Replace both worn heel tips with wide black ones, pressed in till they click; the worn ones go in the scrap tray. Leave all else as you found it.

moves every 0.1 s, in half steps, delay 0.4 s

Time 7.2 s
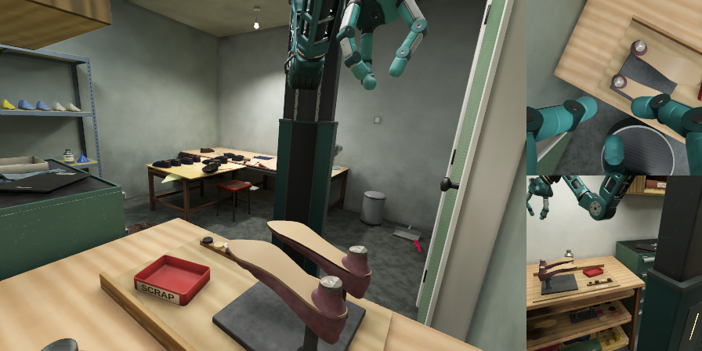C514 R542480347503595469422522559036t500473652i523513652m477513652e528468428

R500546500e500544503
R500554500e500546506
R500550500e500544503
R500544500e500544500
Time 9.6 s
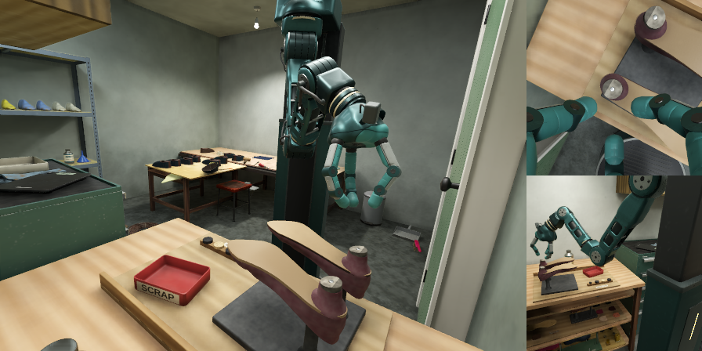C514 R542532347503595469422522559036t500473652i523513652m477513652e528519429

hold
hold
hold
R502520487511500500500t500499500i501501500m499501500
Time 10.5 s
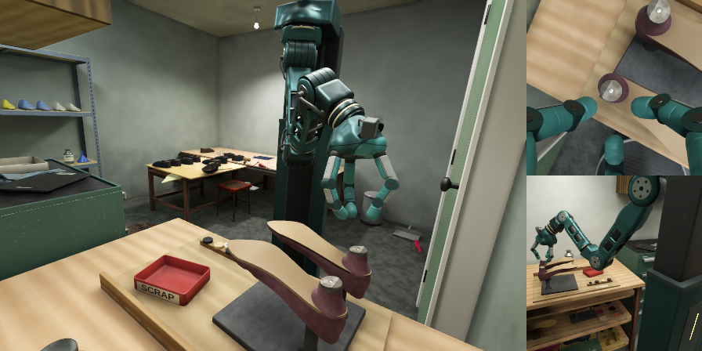C514 R542539345502597477422516561038t500473652i524514652m476514652e528520425

R500524497513502502500
hold
hold
hold
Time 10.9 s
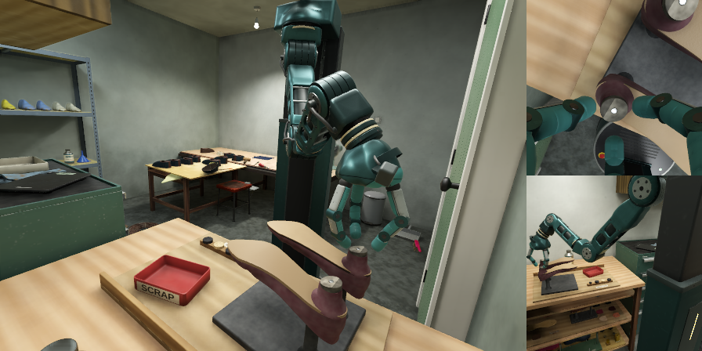C514 R543548341500600498423501564038t500472652i524514652m476514652e529513415

R500504500499498499500
R500506500t500502500i498499500m502499500
R499506499t500504500i496498500m504498500
hold
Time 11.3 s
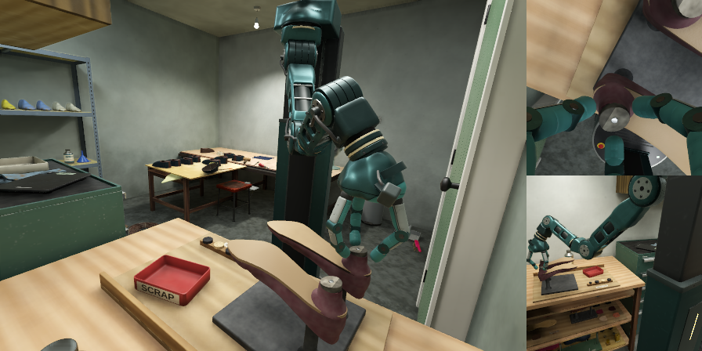C514 R543549341500600501423499564038t500472652i524514652m476514652e529512415

R500500500t500504500i496498500m504498500
Rt500504500i496498500m504498500
Rt500504500i496498500m504498500
Rt500504500i499499500m504498500
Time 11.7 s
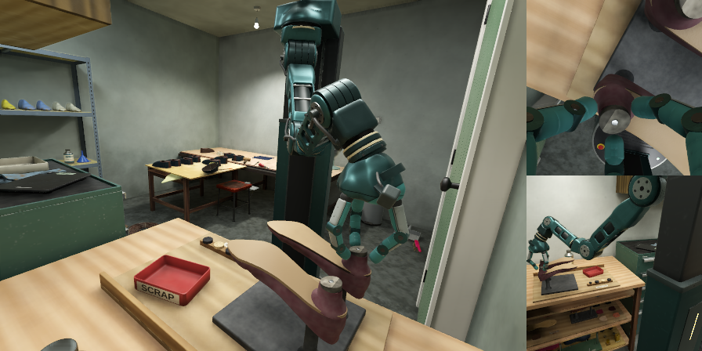C514 R543550341500600500423500564032t500476652i521512652m479512652e529512415

Rt500501500m501500500
Rt500510495i485492493m513492493
Rt500519490i475485485m524486485
R500500500t500520489i474485483m525486483
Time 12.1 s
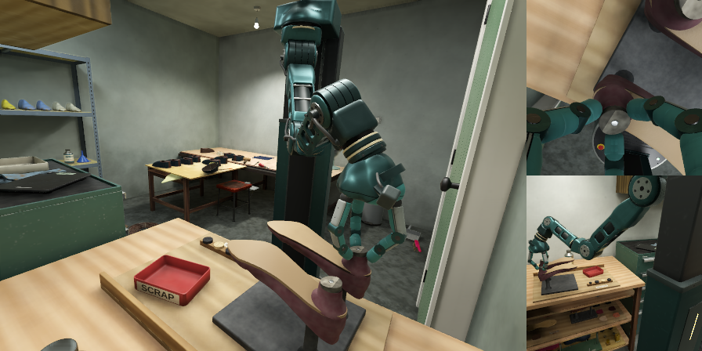C514 R543550341500600500423500564025t500479653i519511653m482510653e529512415

R500492500t500519490m524486484
R500482500
R500470500t500520489i473485482m525486483
R500456500t500523488i470483479m528484480
R500446500t500525485i468481475m531482476
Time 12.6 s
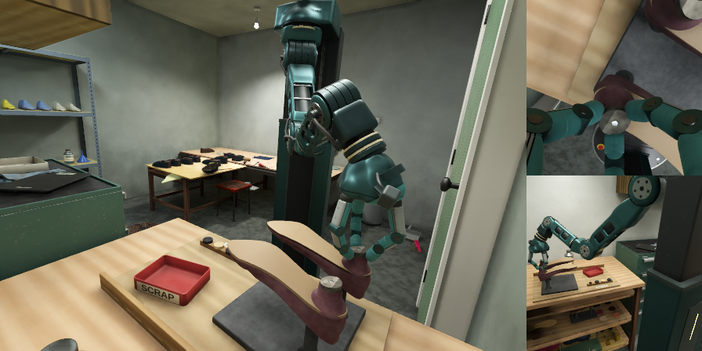C514 R543550341500600500423500563021t500481651i517510652m484509651e529512415

R500456503t500524486i468482476m530483478
R500474500t500518491i475485484m523487485
hold
hold
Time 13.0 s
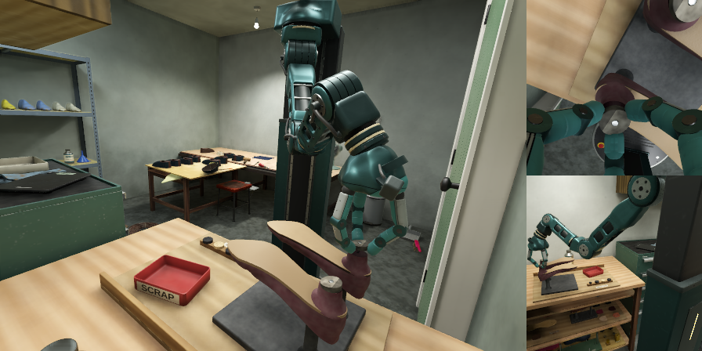C514 R543544341500600500423500563021t500481651i517510652m484509651e529510413

hold
R474498508494506500500
R447498514489510500500
R429500520482516501500
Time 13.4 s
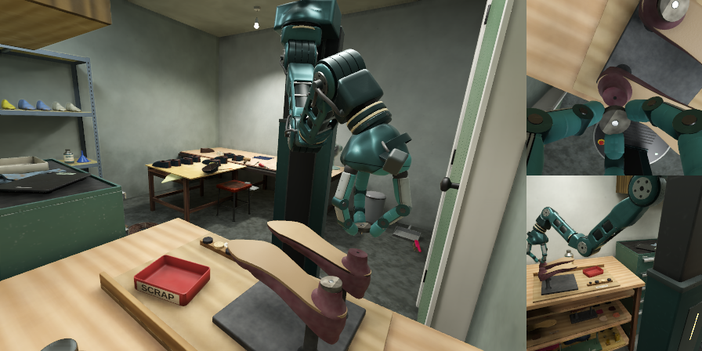C514 R543539341500600500423500563021t500481651i517510652m484509651e529509412

R421498524475518499500
R423498526472522499500
R426498523473522501500
R424500522476524501500i475485483m523487485
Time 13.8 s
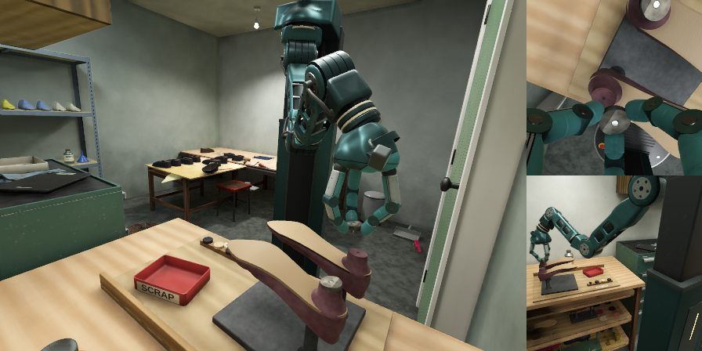C514 R534539343500600492427505568021t500481651i517510652m484509651e525514417

R420500523479528501500m523487485
R414502523486532500500m523487485
R412506523493534498500m523487485
R414512523497536497500
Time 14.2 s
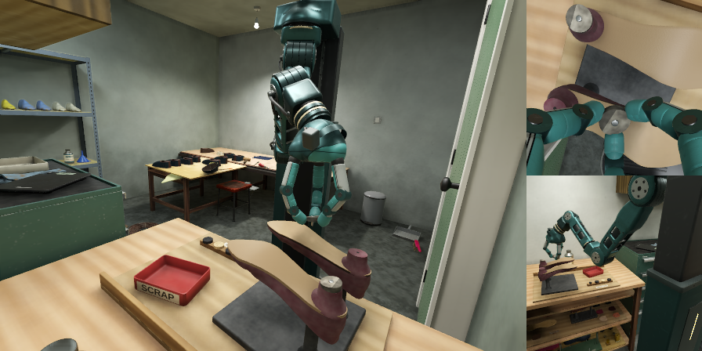C514 R520538347498597475437519576021t500481651i517510652m484509651e520523430

R419520521499536496500
R423528520499536496500
R424534519497536494500
R427544519500534494500
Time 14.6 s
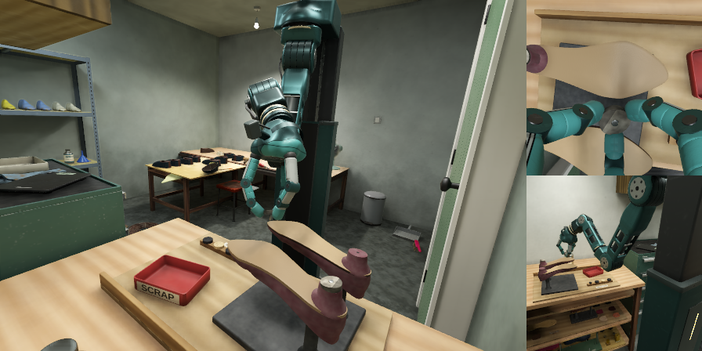C514 R502539351492594467457527586021t500481651i517510652m484509651e516527438

R429554517503534494500
R431564518504534493500t500520490i473484482m525487484
R433574516506534492500m525487484
R431578518506530495500t500522488i470482479m528485481
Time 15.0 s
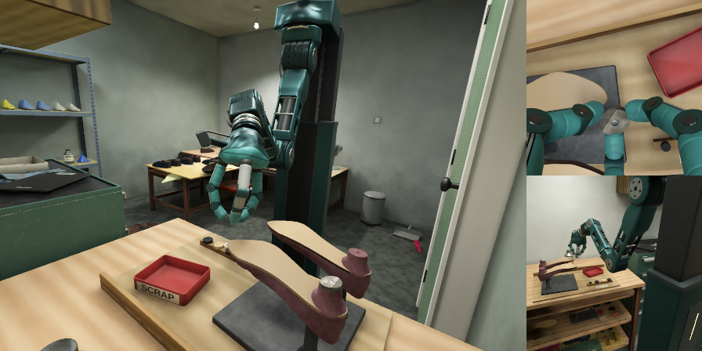C514 R483547356488594469485529595021t500481651i517510652m484509651e513528443

R433576516504526496500t500525486i467481475m531483478
R446564515500520497500t500526485i466480473m532483476
R461546511499514499500m532483476
R480524505m532483476
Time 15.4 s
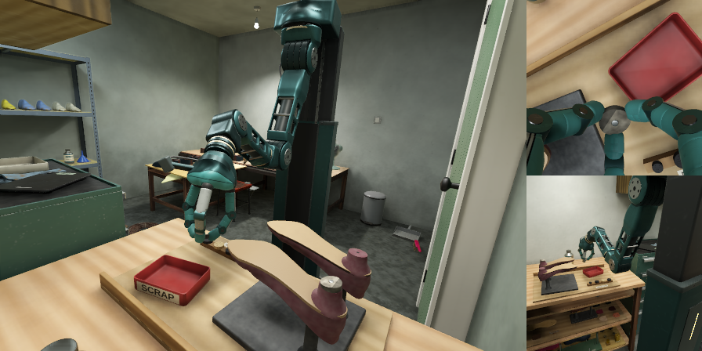C514 R469562359487596476510525596021t500481651i517510652m484509651e511528444

Rt500521489i472483480m527486483
R500498500t500518491i475485483m523488486
Ri475485483m523488486
R500504500i475485483m523488486
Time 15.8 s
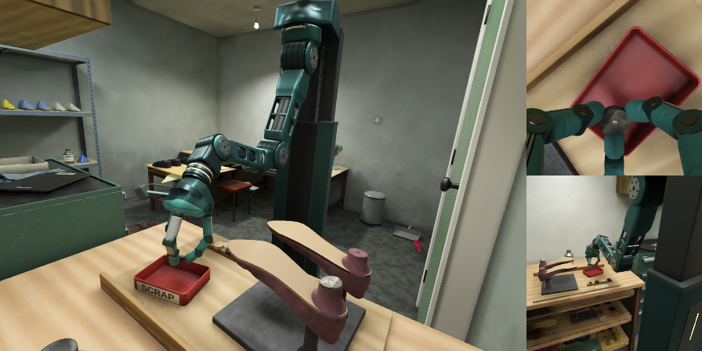C514 R460572362486597478520524595021t500481651i517510652m484509651e509528445

R500524497i475485483m524488486
R500544494i475485483m524488486
R500548494i475485483m524488486
R499542496t500514493i480488488m518491489
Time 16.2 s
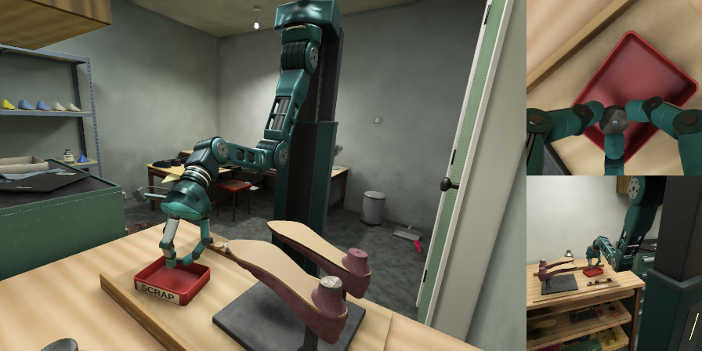C514 R460572362486596478520525595021t500481651i517510652m484509651e509528445

R499524499t500505498i493496497m507497497
Rt500499500i501500500m499500500
Rt500499500
Rt500498500i501501500m499501500
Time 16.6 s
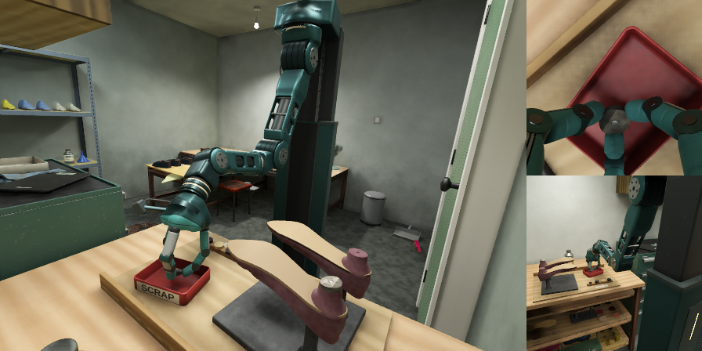C514 R460580361486597478520524595021t500481651i517510652m484509652e509528445

hold
hold
hold
hold
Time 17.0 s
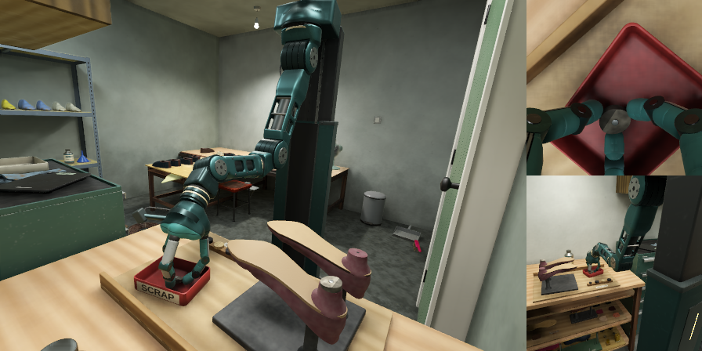C514 R459582361486597478520525595026t500479652i519511653m482510652e509528445

hold
R500476500t500496500i504502500m495503500
R501450504t500492500i507504500m492505500
R504436519501494501500t500492500i507504500m492505500
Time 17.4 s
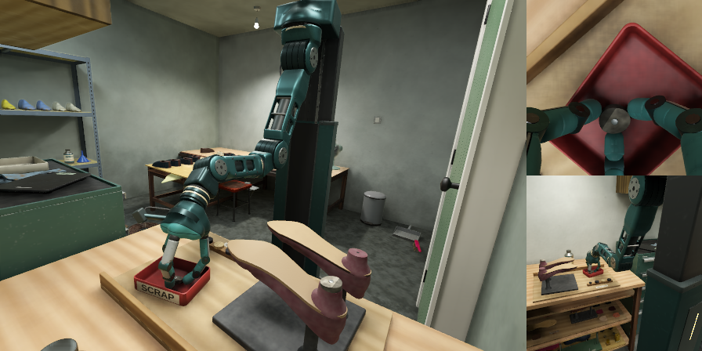C514 R459582361486597478520525595027t500478652i520511653m482511652e509528445

R506440538501488501500
R511456558501478504500
R513478570498470507500
R513496573497466511500t500499501
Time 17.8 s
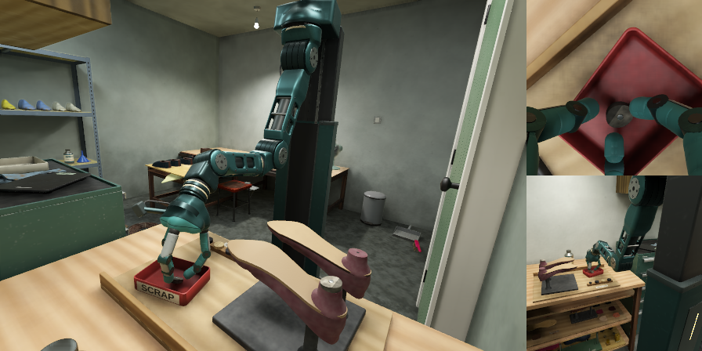C514 R460574362486596478519525595041t500471652i525515653m475514652e509528446

R510506570500466514500
R511512564508468509500
R509512560516470502500
R507510554521474496500
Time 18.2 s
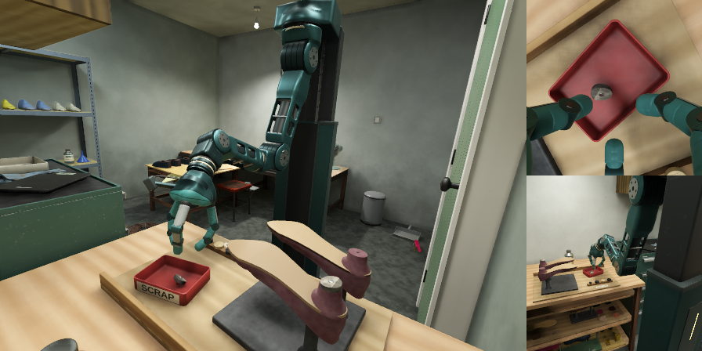C514 R462568374485596474502526597046t500469652i527516653m473516652e513532456

R507510551526476492500
R507508548527478488500
R507508546527480485500
R507506546523484487500
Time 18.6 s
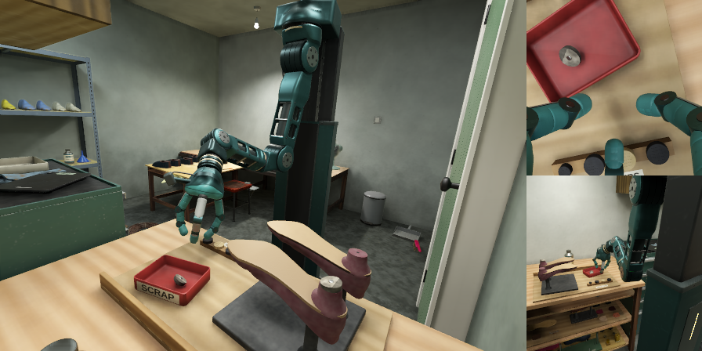C514 R464570387486596477478520596047t500468653i527516653m473516652e515534461

R506506544517488489500
R505504528509492495500
hold
hold
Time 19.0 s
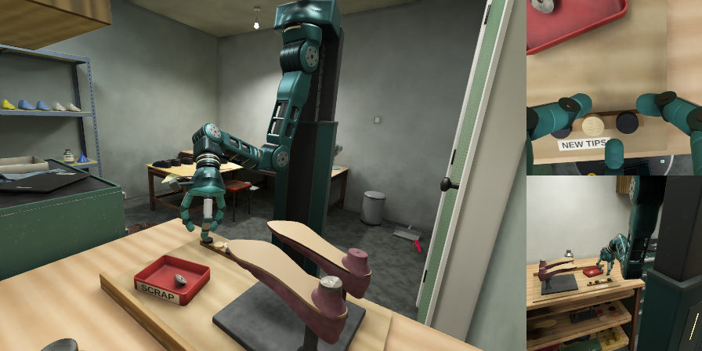C514 R466572399497600496463503593047t500468653i527516653m473516652e510532459

hold
hold
hold
hold
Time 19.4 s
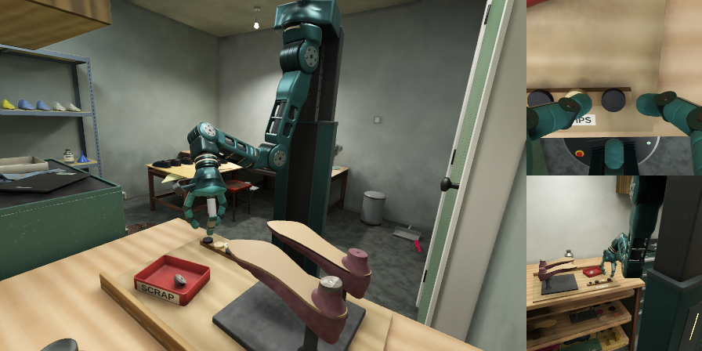C514 R466572403500600499459501591047t500468653i527516653m473516652e510532459

hold
R499516496
R497530494
R497534494
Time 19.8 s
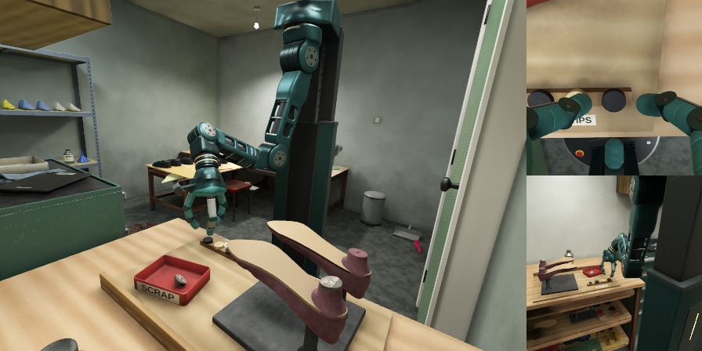C514 R466572403500600499460500591047t500468653i527516653m473516652e510532459

R497532494
R499528496
R499522499
hold
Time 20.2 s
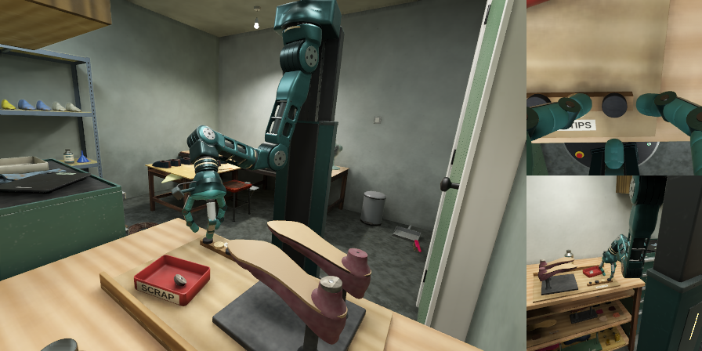C514 R466577402500600499460500591047t500468653i527516653m473516652e510532459

hold
R500500500
Rt500506500i495497500m503498501
hold
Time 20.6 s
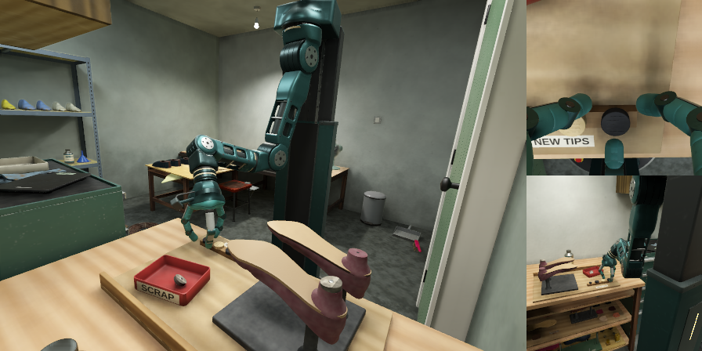C514 R466582401500600499460500591047t500468653i527516653m473516652e510532459

Rt500506500m504498500
Rt500506500i495497500m505497500
Rt500506500i495497500m505497500
Rt500506500i495497500m501500500
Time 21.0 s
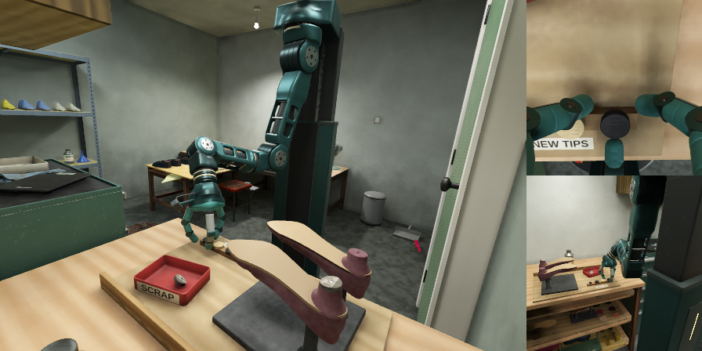C514 R466582401500600499460501591040t500473653i524514653m474515653e510532459

Rt500506500i495497500
Rt500506500i495497500
Rt500506500i495497500
Rt500502499i499499499m502499499
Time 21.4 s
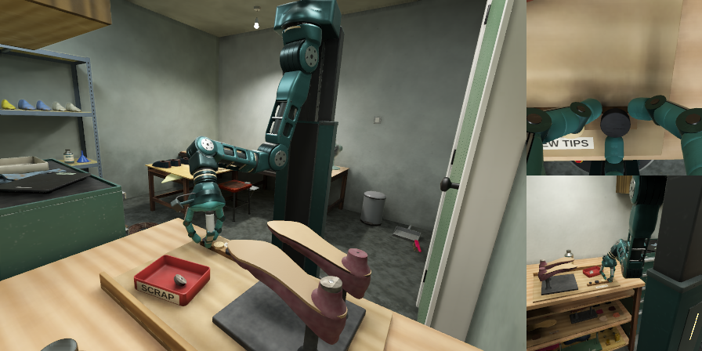C514 R466582402500600499460501591029t500480653i519511653m477513653e510532459

R500500500501500499500t500505497i493496496m509495496
Rt500510494i487493492m516491493
Rt500513493i483491490m519489491
hold
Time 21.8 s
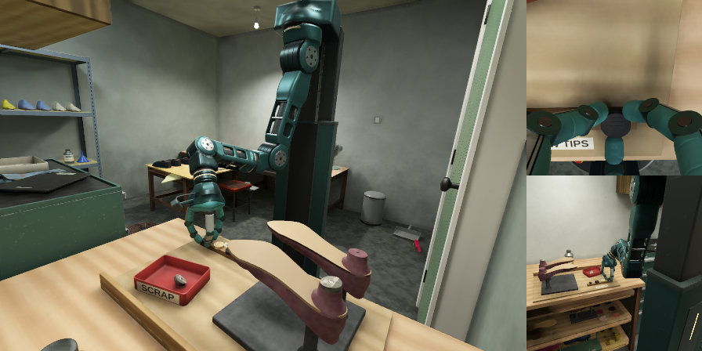C514 R466582401500600499460501591024t500485653i515509653m476514653e510532459

R500492500
R500480500
R500470500
R500464500
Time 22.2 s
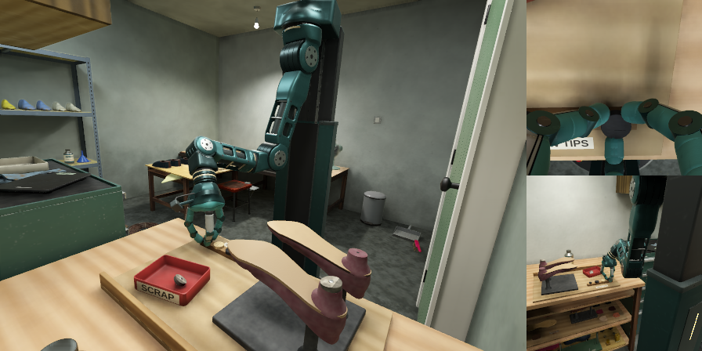C514 R466582401500600500460500591021t500486652i514508652m478513652e510532459

R500470500
R500484500
hold
hold
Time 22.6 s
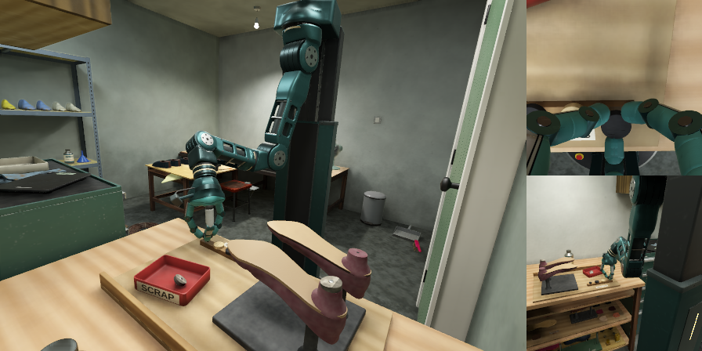C514 R466576401500600500460500591021t500486652i514508652m478513652e509532458

hold
R516486488499500501500t500511495i484492492
R533470474494496505500i484492492
R551454461487492509500i484492492
R561444454480492513500i484492491
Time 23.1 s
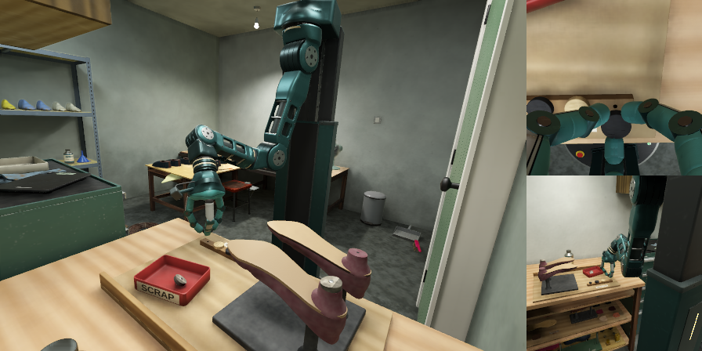C514 R466574401500600500460500591021t500486652i514508652m478513652e509532458

R567442451474490513500i484492491
R565442453471488513500i484493491
R565440450477486511500i484493491
R565440447483486505500i484493491
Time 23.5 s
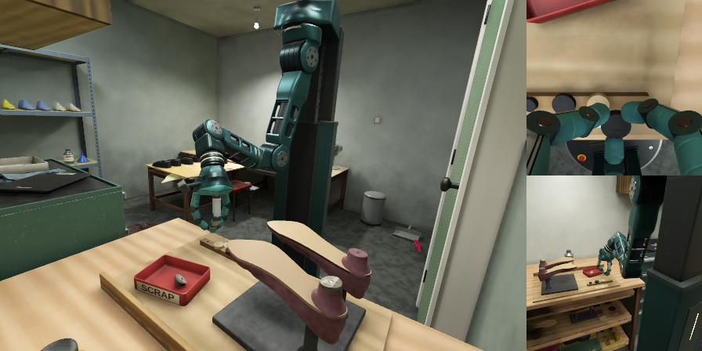C514 R473567395495600493456504590021t500486652i514508652m478513652e514533459

R566442444490486501500i484493491m518490491
R567446443496484498500i484493491
R573452440497482497500i484493491
R577460439497482497500i484493491
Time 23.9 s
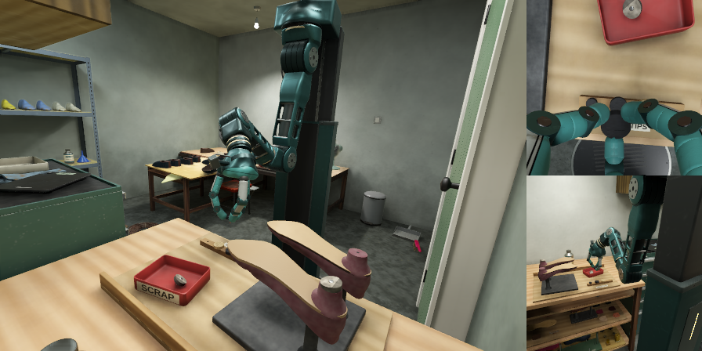C514 R487554384488596475448515584020t500486652i514508652m478513652e519534459

R579468438497484497500i483493491
R579476435499484496500i483493491
R580486433506484495500i483493492m518490492
R579494432514484495500i483493492m518490492
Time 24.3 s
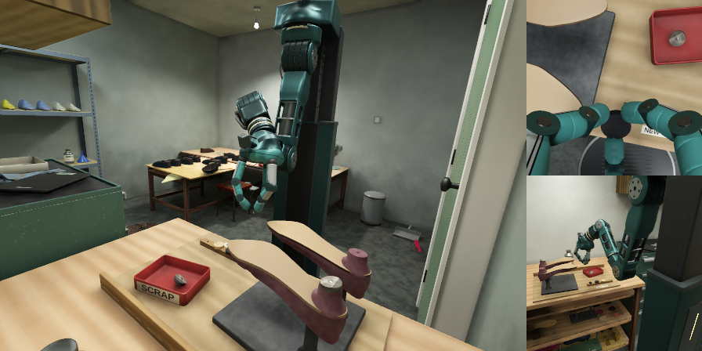C514 R502543372492595470438518577020t500486652i514508652m478513652e518531449

R576498435524486497500i483493491
R573500437528488498500i483493490m519490491
R573500437530490500500i483494490m519490491
R571502439527492499500i483494491m518490492
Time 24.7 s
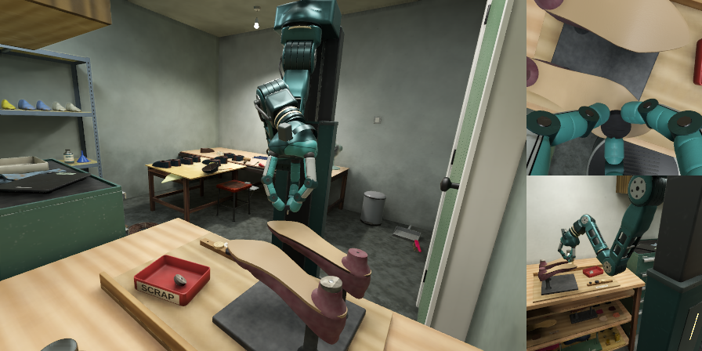C514 R520539358497596473430518570020t500486652i514508652m478513652e521526435

R560500450518494499500i483494491
R544502465508496500500i483494491
R523500481i483494491m519490491
Ri483494491m519490491
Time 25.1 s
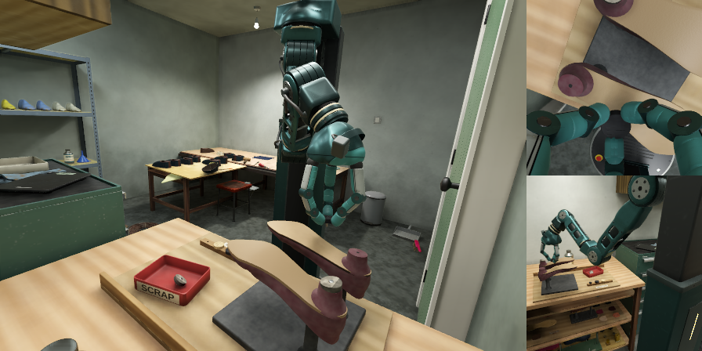C514 R537539344500600496424503565020t500486652i514508652m478513652e526513416

R500500500499500499500i483494491m519490491
Ri483494491m519490491
R499504501i483494491m519490491
R497518500i483494491m519490491
